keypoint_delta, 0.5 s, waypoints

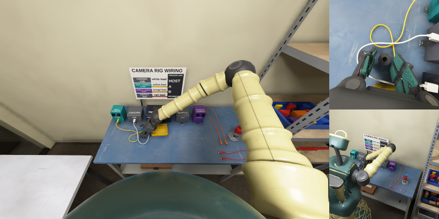R -162 742 465, -49 87 2, 4 0 100, 46. Base. Camera 779, 0 72 70, 100 0 0

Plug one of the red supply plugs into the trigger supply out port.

R512477499501499504501499495 B500500500
